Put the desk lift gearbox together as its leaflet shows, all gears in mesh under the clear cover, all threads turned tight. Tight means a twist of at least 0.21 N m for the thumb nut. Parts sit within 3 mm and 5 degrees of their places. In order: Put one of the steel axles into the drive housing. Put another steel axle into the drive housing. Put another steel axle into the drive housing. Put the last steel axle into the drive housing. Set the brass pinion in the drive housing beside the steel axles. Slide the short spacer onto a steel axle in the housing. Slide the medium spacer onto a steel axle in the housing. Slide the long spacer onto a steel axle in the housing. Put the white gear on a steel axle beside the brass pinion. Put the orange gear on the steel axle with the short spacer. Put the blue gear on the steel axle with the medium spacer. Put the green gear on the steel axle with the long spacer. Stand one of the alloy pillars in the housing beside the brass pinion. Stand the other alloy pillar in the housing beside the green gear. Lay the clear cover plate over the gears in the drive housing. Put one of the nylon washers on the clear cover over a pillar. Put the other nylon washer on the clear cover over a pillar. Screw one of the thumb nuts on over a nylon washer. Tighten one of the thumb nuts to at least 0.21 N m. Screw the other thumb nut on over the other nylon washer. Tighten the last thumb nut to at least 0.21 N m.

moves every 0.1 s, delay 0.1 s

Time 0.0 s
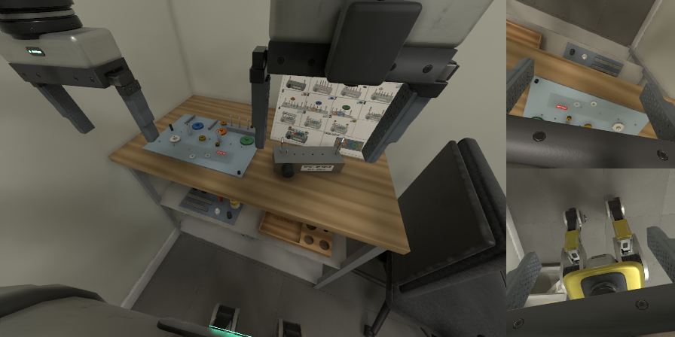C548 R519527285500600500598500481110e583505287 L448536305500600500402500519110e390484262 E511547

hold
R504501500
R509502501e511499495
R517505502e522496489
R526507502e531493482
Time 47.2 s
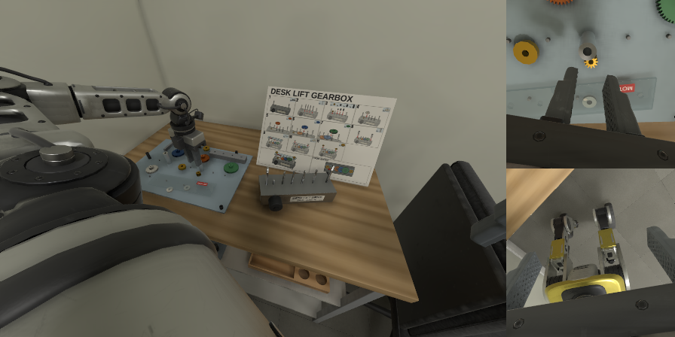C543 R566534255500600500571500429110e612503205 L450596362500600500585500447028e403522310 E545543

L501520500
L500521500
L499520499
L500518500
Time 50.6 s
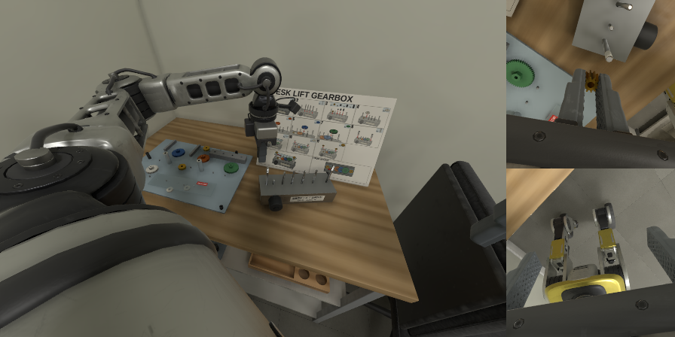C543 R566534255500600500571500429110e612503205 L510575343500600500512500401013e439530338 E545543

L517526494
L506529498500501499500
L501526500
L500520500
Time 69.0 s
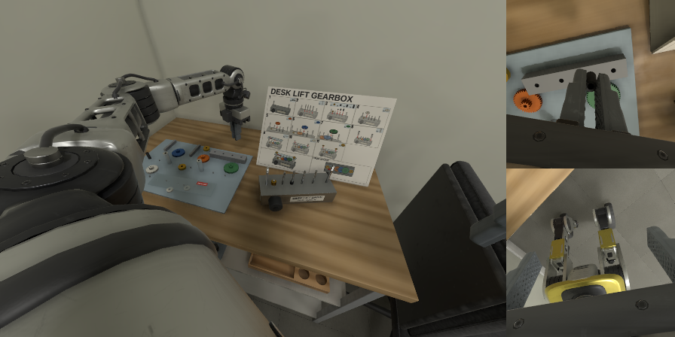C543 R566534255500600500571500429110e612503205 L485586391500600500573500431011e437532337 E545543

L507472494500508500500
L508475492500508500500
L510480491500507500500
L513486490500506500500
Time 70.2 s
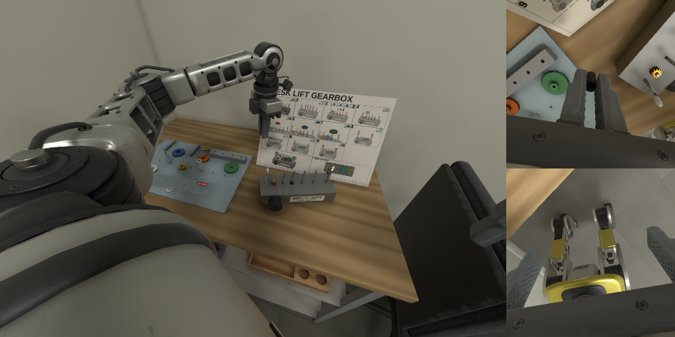C543 R566534255500600500571500429110e612503205 L512571367500600501538501407011e446529340 E545543

L539502466499515499500e528498505
L539501466500515499500
L539502465500514500500
L537504468500512500500
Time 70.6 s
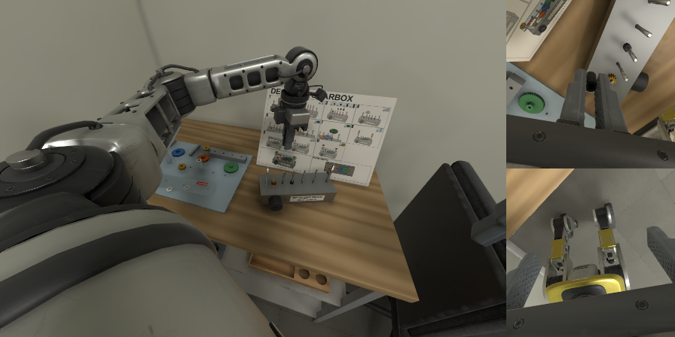C543 R566534255500600500571500429110e612503205 L530572352500600500516500401011e457529342 E545543

L533507471500509500500
L522512481499505499500
L511514490
L503510497500500500500
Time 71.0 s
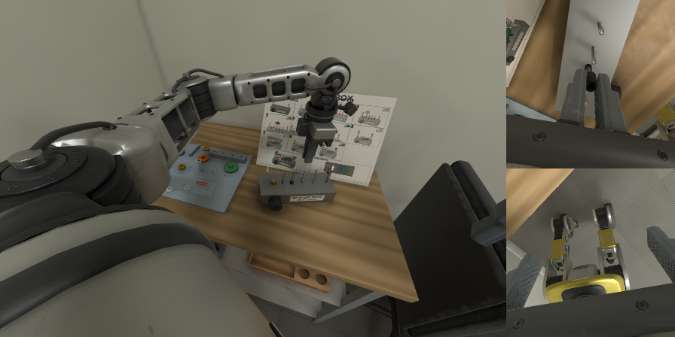C543 R566534255500600500571500429110e612503205 L541576342500600500505500400011e470531342 E545543

hold
hold
hold
L500505500
L500510500
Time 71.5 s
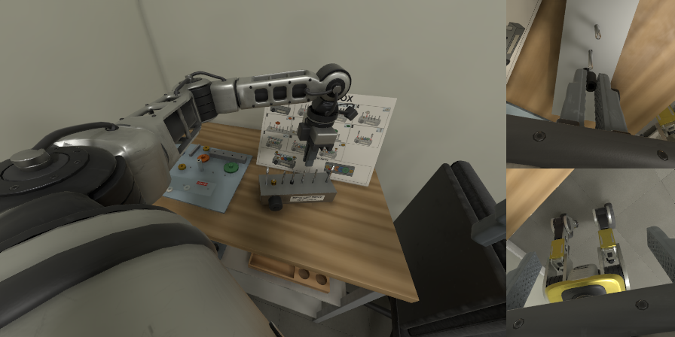C543 R566534255500600500571500429110e612503205 L542577342500600500505500400011e470532342 E545543

L500512500
L500511500
L500509500
L500508500
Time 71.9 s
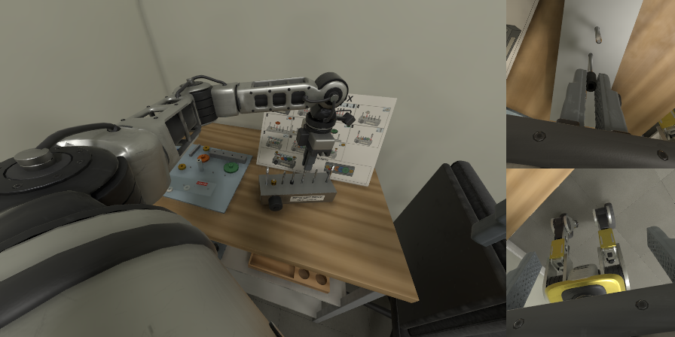C543 R566534255500600500571500429110e612503205 L542582342500600500505500400011e470534342 E545543

L500511500
L500515500
L500518500
L500520500
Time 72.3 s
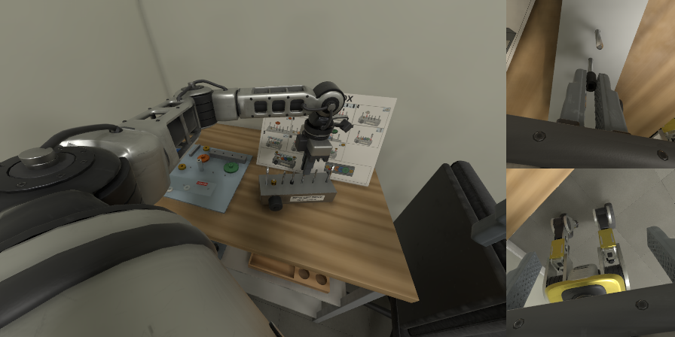C543 R566534255500600500571500429110e612503205 L542587342500600500505500400011e470536342 E545543

L500520500
L500518500
L500514500
L500509500
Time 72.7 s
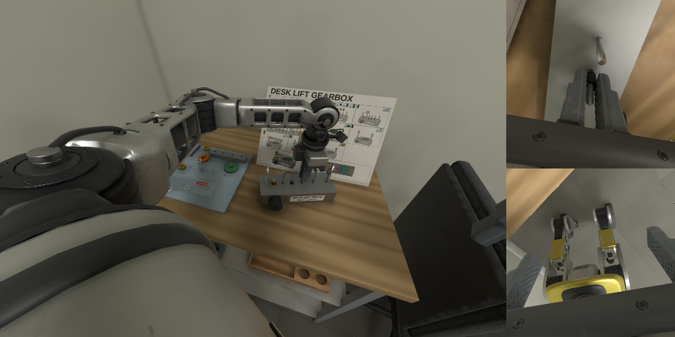C543 R566534255500600500571500429110e612503205 L542595342500600500505500400011e470539341 E545543

L500505500
hold
hold
hold
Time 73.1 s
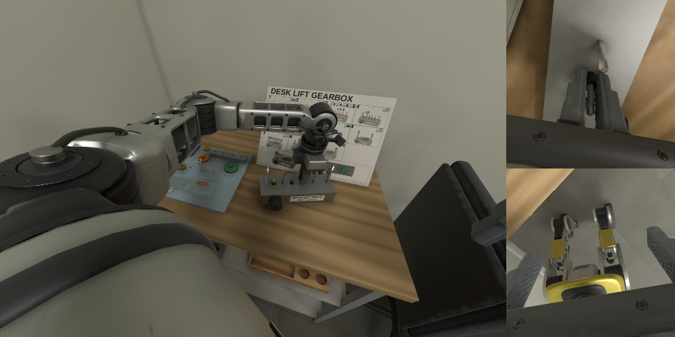C543 R566534255500600500571500429110e612503205 L542597342500600500505500400011e470540341 E545543

L500502500500500500511
hold
hold
hold
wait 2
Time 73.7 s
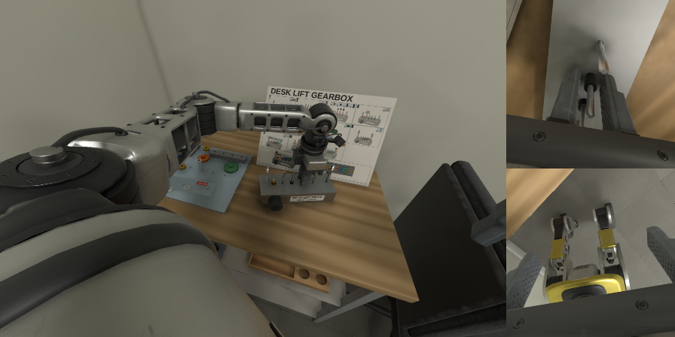C543 R566534255500600500571500429110e612503205 L542598342500600500505500400022e470540341 E545543

L500492500
L500482500
L500473500
L500467500
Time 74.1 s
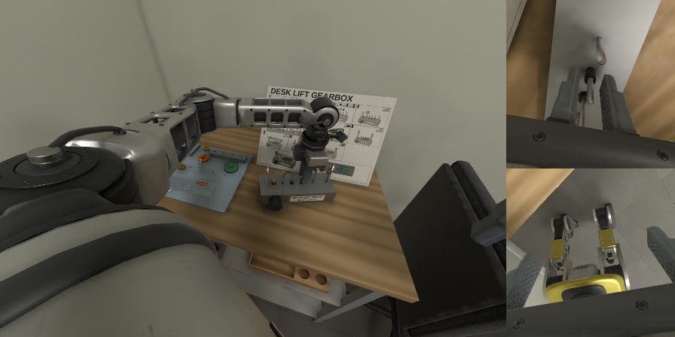C543 R566534255500600500571500429110e612503205 L542593342500600500505500400022e470539341 E545543

L499464501
L494466502
L482475505
L469485509
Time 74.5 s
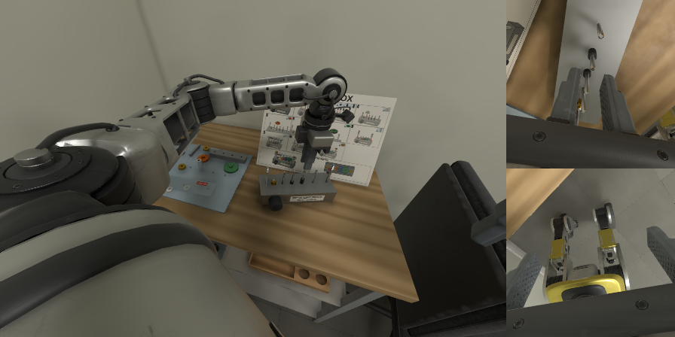C543 R566534255500600500571500429110e612503205 L540578342500600500505500400022e469533342 E545543

L458493513
L451498515
L448501515
L449501515
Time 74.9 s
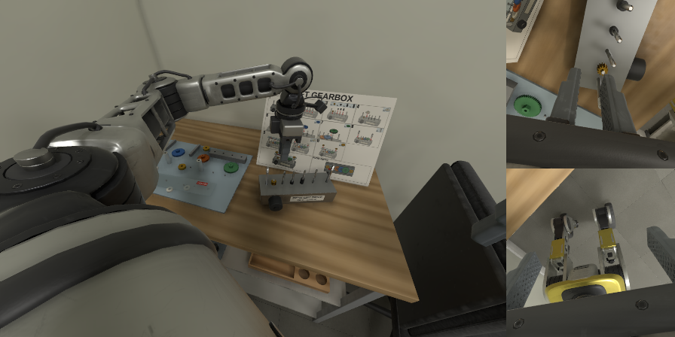C543 R566534255500600500571500429110e612503205 L521575348500600500505500400022e453531341 E545543

L449502515
L449502515
L449503515
L449504515
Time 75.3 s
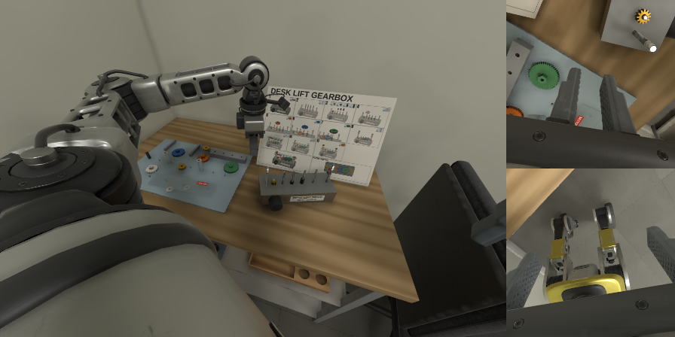C543 R566534255500600500571500429110e612503205 L499576354500600500505500400022e433530335 E545543

L449505516
L449506515
L449506515
L449506515
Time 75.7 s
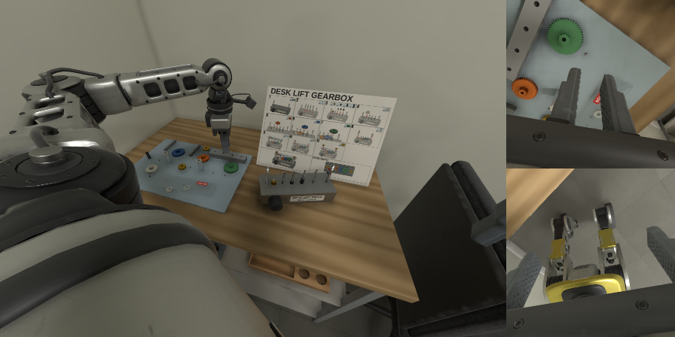C543 R566534255500600500571500429110e612503205 L477578361500600500505500400022e417527325 E545543

L449506516
L449506515
L450506515e484495481
L449506515e488499485
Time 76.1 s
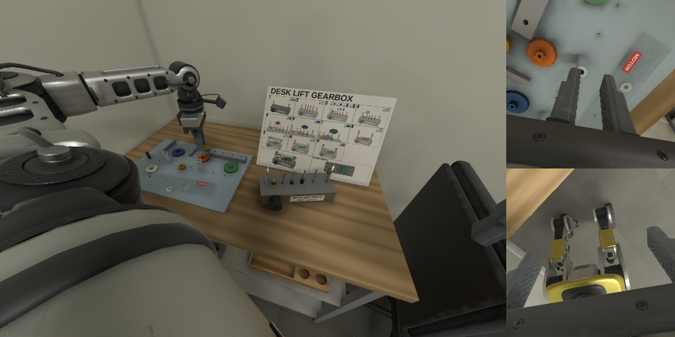C543 R566534255500600500571500429110e612503205 L455581367500600500505500400022e407523315 E545543

L449506516500500500500
L449507515
L449506515
L450506515
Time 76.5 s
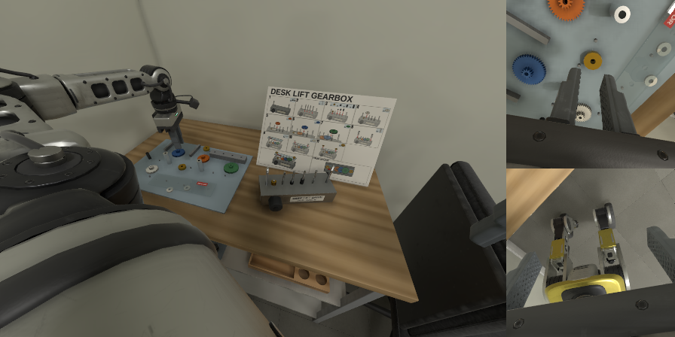C543 R566534255500600500571500429110e612503205 L433584374500600500505500400022e403522309 E545543

L449506515
L450506515
L450507515
L452509515
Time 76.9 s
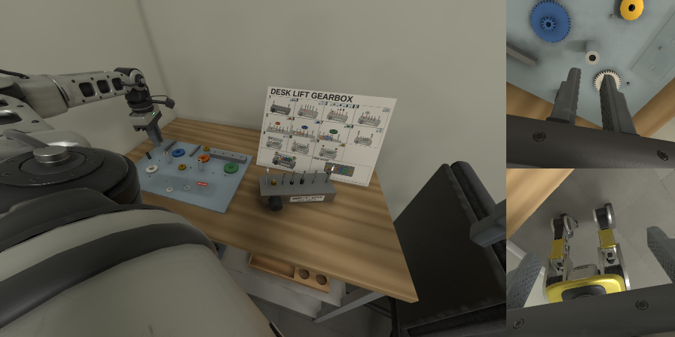C543 R566534255500600500571500429110e612503205 L411587380500600500505500400022e402522309 E545543

L456513514
L462517512
L475519508
L487517504
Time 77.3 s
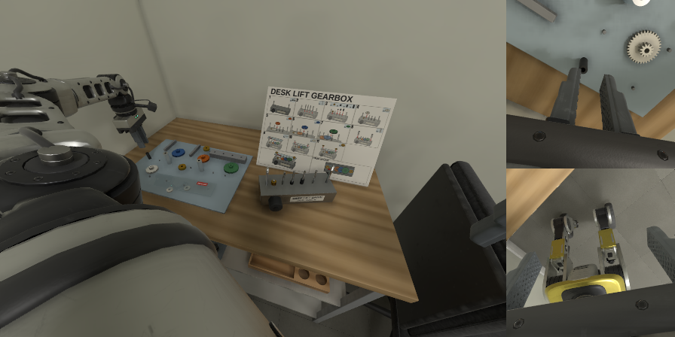C543 R566534255500600500571500429110e612503205 L393593385500600500505500400022e407524315 E545543

L496510502
hold
hold
L500500500
L500501500
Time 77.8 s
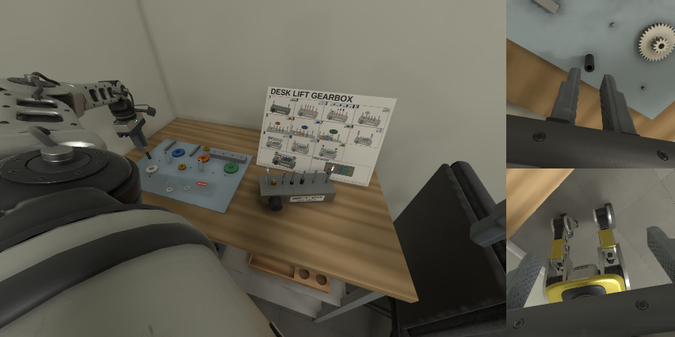C543 R566534255500600500571500429110e612503205 L391596386500600500505500400022e410526318 E545543

L500506500
L501512500
L501517501
L501519501
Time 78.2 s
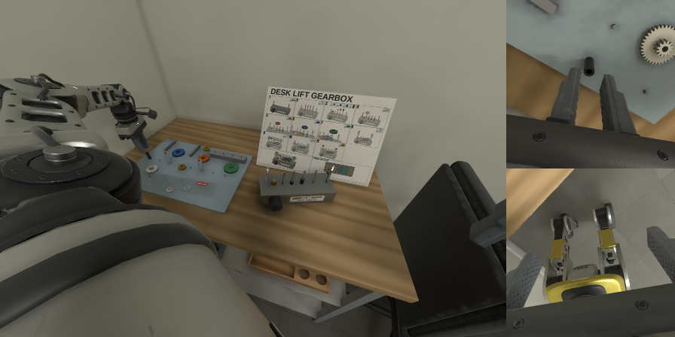C543 R566534255500600500571500429110e612503205 L391600386500600500505500400022e410526319 E545543

L500517500
L500512500
L499506500
L500502500
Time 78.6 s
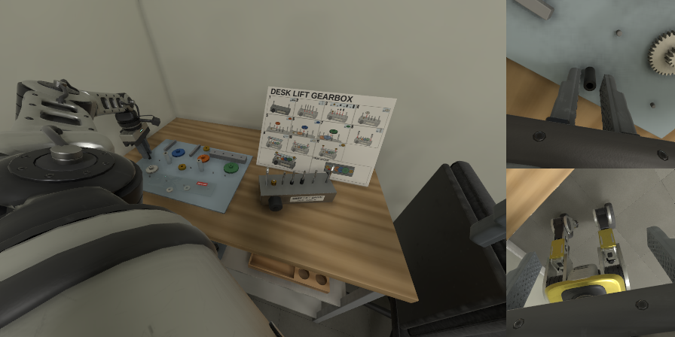C543 R566534255500600500571500429110e612503205 L391606386500600500505500400022e413528321 E545543

hold
L501500500500501500478
hold
L500500500500500500500
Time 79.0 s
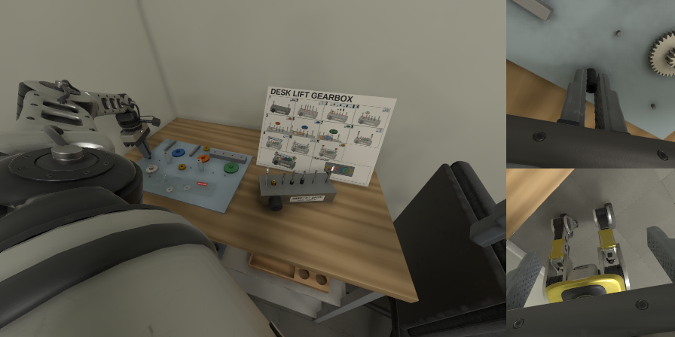C543 R566534255500600500571500429110e612503205 L391607386500600500505500400010e413529321 E545543

hold
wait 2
L500492500
L501483500
L505473498
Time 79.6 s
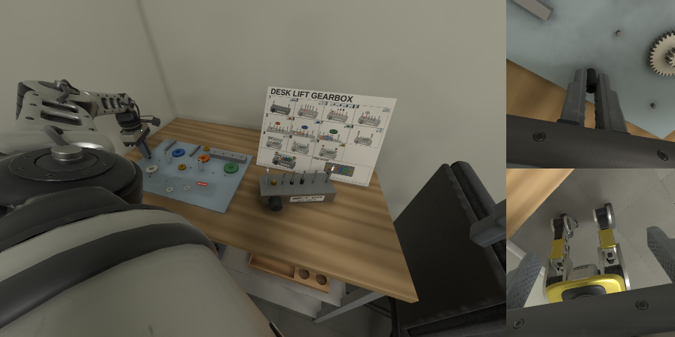C543 R566534255500600500571500429110e612503205 L391605386500600500505500400011e412528321 E545543

L510469497
L513474496e487496486
L517483495
L525487493
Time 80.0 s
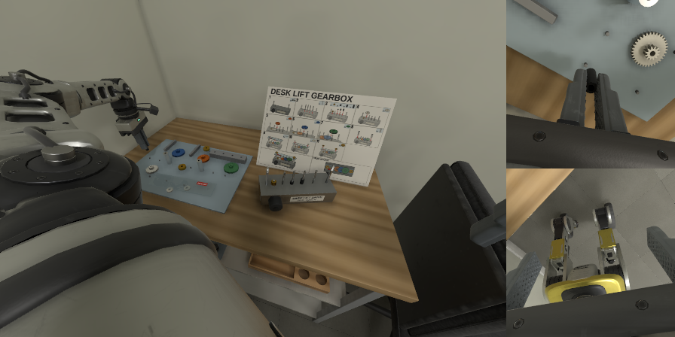C543 R566534255500600500571500429110e612503205 L395593385500600500505500400011e407525316 E545543

L533488491
L541489488
L548490486
L551490486e496501495
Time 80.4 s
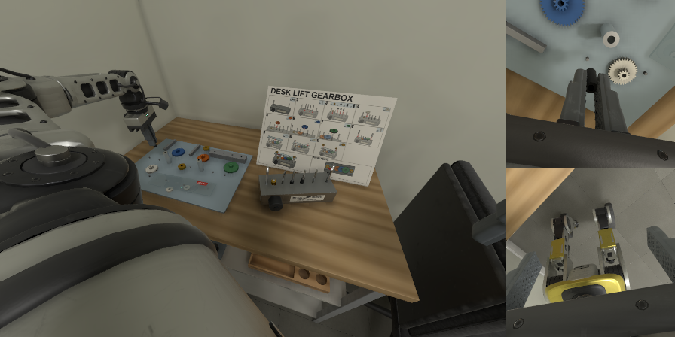C543 R566534255500600500571500429110e612503205 L409588382499600500505500400011e403522310 E545543

L552491486
L552492486
L551493485
L551492485
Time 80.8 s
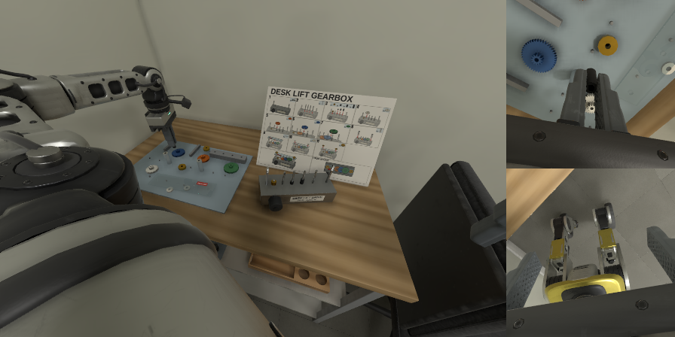C543 R566534255500600500571500429110e612503205 L431584376499600500505500400011e403523309 E545543

L552491486
L552492486
L551492485
L551492485
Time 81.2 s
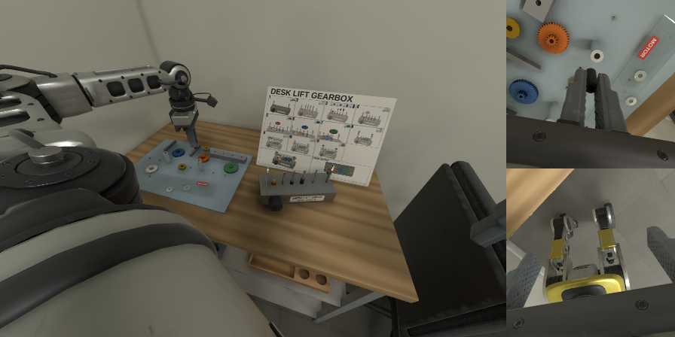C543 R566534255500600500571500429110e612503205 L453581369500600500505500400011e406524314 E545543

L552492486
L552492486
L551491486
L551491486
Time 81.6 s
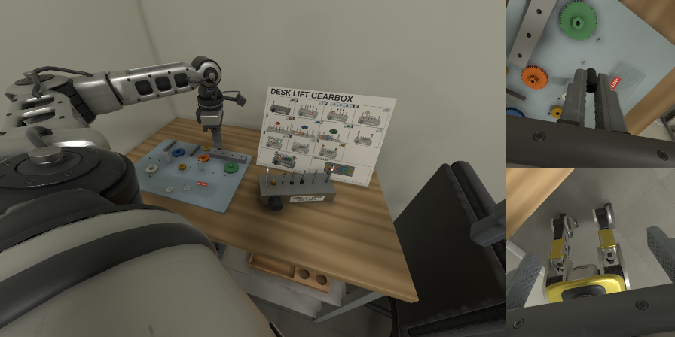C543 R566534255500600500571500429110e612503205 L475577363500600500505500400011e415526324 E545543

L551493485e534504524
L552493486e537502522
L552494486e542502521
L552496485e542502518
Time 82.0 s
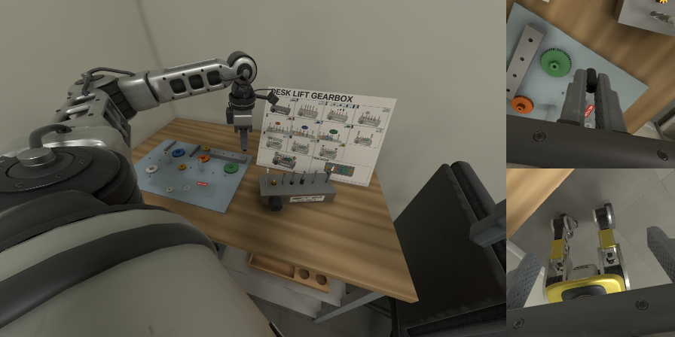C543 R566534255500600500571500429110e612503205 L498574357500600500505500400011e430529334 E545543

L551496485
L551497486
L552498486
L552498486
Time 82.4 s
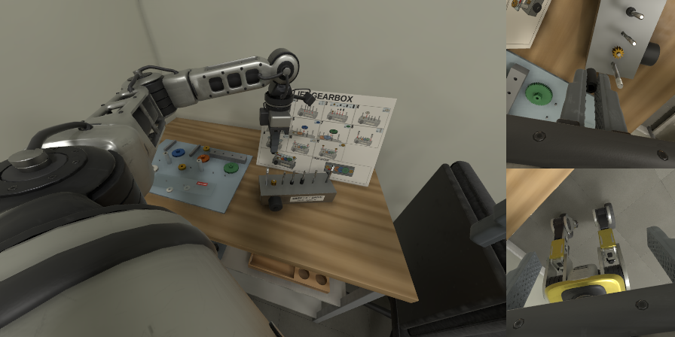C543 R566534255500600500571500429110e612503205 L520572351500600500505500400011e450529341 E545543

L551499485
L549501486
L545504488
L530509492
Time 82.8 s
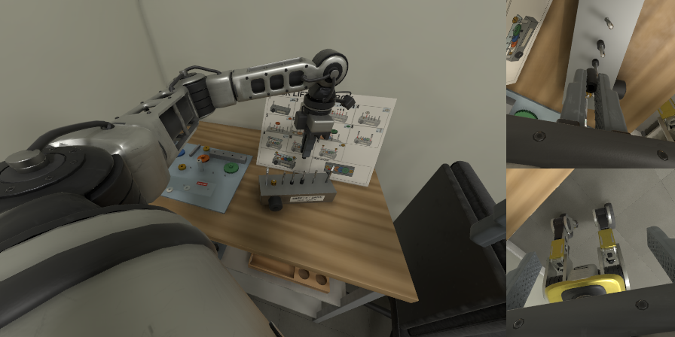C543 R566534255500600500571500429110e612503205 L542572345499600500505500400011e471530342 E545543

L515513495
L505510499
hold
L500500500
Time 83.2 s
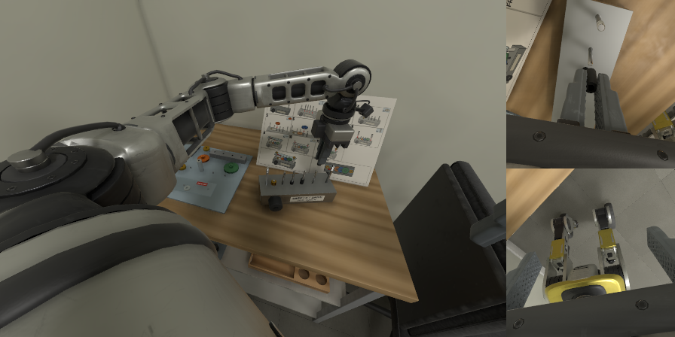C543 R566534255500600500571500429110e612503205 L551576342500600500505500400011e480531341 E545543

hold
L500501500
L499505500
L499510500
L500512500
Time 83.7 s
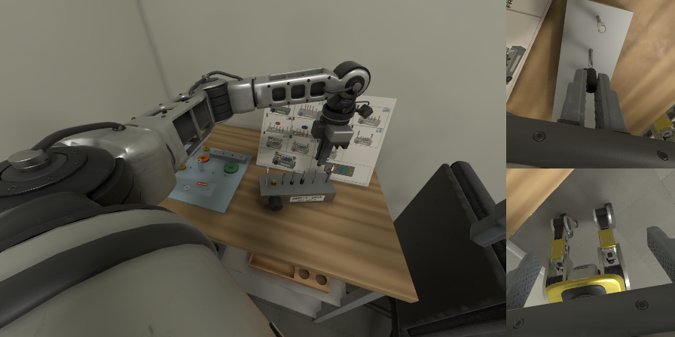C543 R566534255500600500571500429110e612503205 L551577342500600500505500400011e479532341 E545543

L500511500
L500509500
L500508500
L500511500
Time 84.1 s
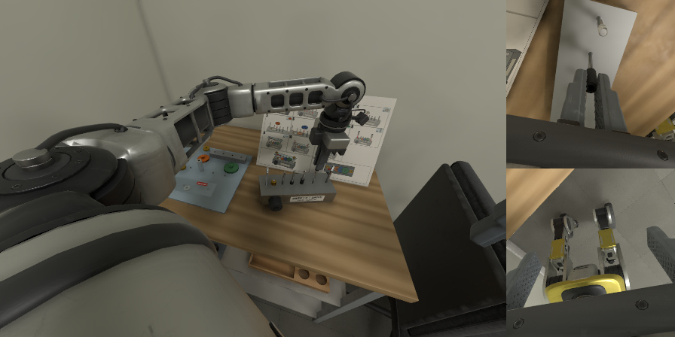C543 R566534255500600500571500429110e612503205 L551581342500600500505500400011e479534341 E545543

L500515500
L500518500
L500519500
L500519500
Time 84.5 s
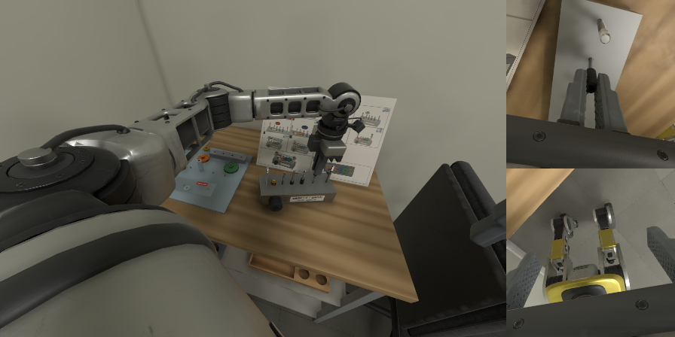C543 R566534255500600500571500429110e612503205 L551587342500600500505500400011e479536340 E545543

L500518500
L500514500
L500510500
L500505500
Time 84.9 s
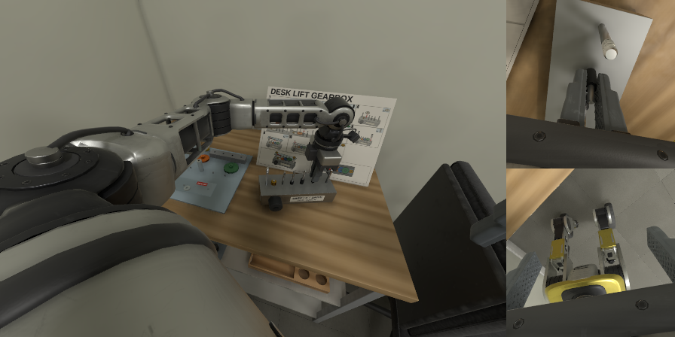C543 R566534255500600500571500429110e612503205 L551595342500600500505500400011e479540340 E545543

hold
hold
L500501500500500500512
hold
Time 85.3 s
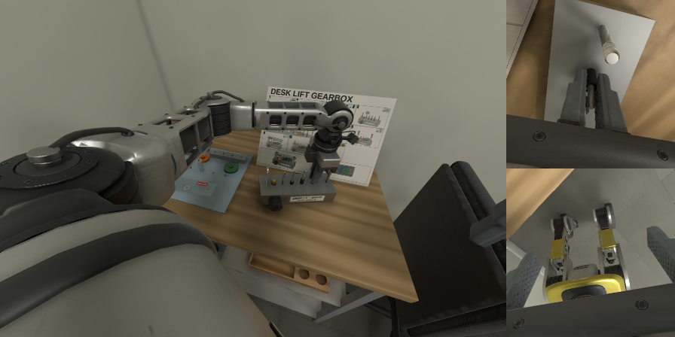C543 R566534255500600500571500429110e612503205 L551596342500600500505500400011e479540340 E545543

L500501500
hold
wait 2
L500491500
L500482500
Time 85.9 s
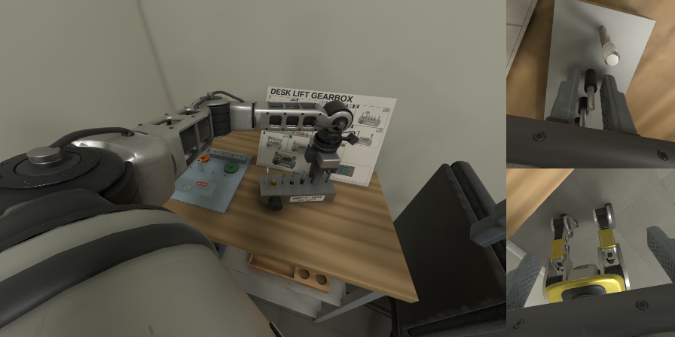C543 R566534255500600500571500429110e612503205 L551596342500600500505500400023e479540340 E545543

L500472500
L499467500
L496465501
L490468502500500500505
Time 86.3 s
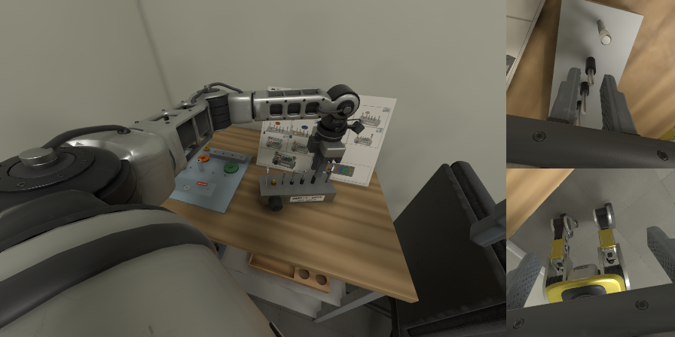C543 R566534255500600500571500429110e612503205 L551585342500600500505500400023e478536340 E545543

L476478504500501500500
L461490507
L451497509499502501500
L447500509499503501500
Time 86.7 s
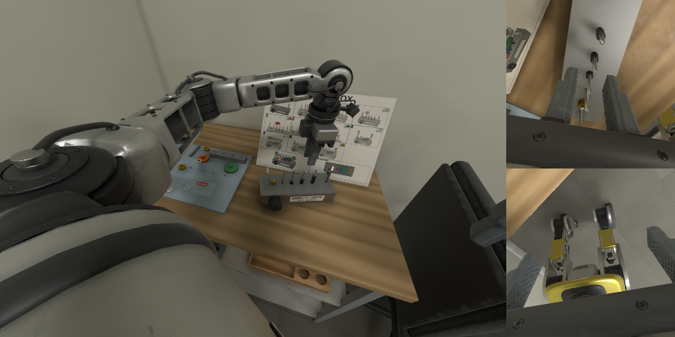C543 R566534255500600500571500429110e612503205 L541576344501600501504501400028e469532342 E545543

L447501509500503500500
L447500509500502500500
L447500510500502500500
L447502510500503501500
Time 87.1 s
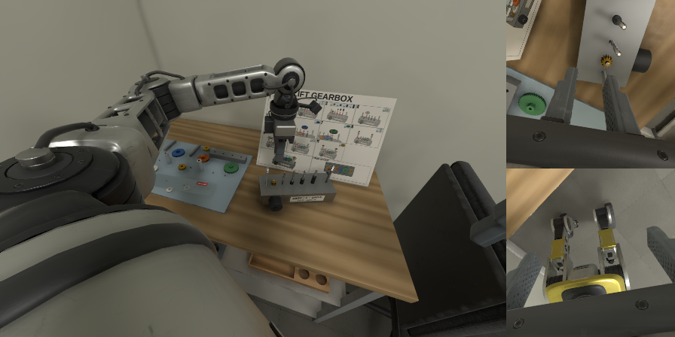C543 R566534255500600500571500429110e612503205 L518576348501600500500500400028e447531340 E545543

L447503509499503501500
L447503509499502500500
L447503510500502500500
L447504510500503501500
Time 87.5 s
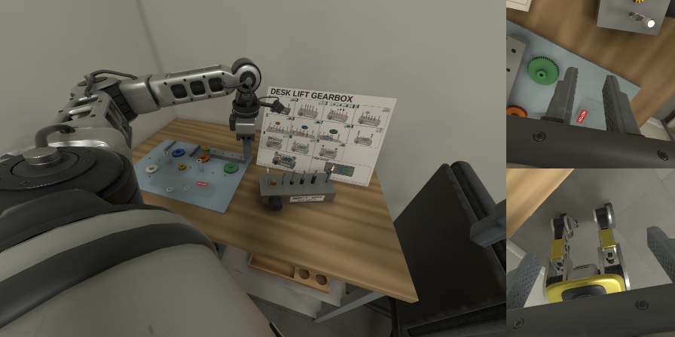C543 R566534255500600500571500429110e612503205 L495577352500600500497500400028e426529331 E545543

L447506510
L447506509500502500500
L447506509500503500500e471493470
L447506509
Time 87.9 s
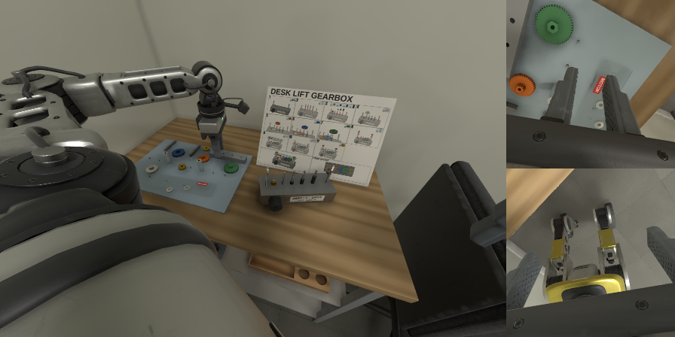C543 R566534255500600500571500429110e612503205 L472579356500600500493500400028e410524318 E545543

L447506510500502500500
L447506510500503500500
L447506510
L447505509500502501500
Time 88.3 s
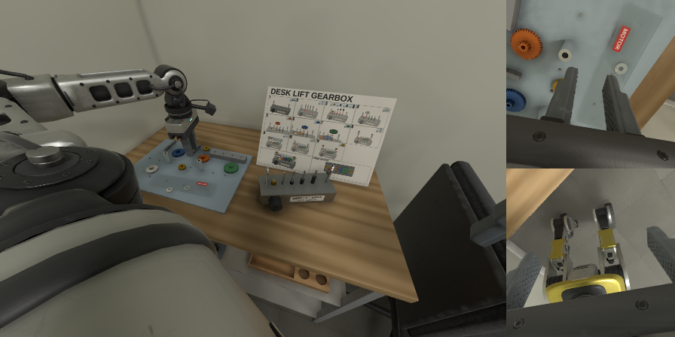C543 R566534255500600500571500429110e612503205 L449581360501600500489500401028e401522306 E545543

L447506509500503501500e491497482
L447506510500503500500e493499485
L448507510500502500500e495501489
L449509509500502501500
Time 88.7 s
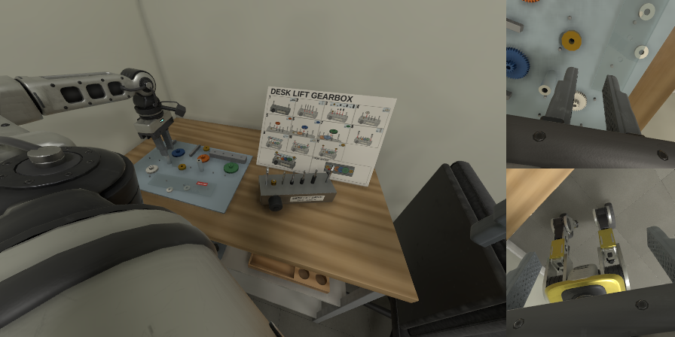C543 R566534255500600500571500429110e612503205 L426584364501600500485500401028e397520299 E545543

L454513509501502500500
L460517507501502500500
L473518505
L487517503
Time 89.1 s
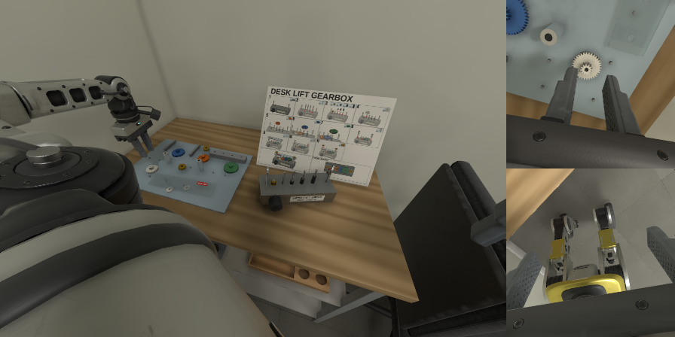C543 R566534255500600500571500429110e612503205 L406589368501600500482500402028e396520297 E545543

L496510501
hold
hold
L500508500
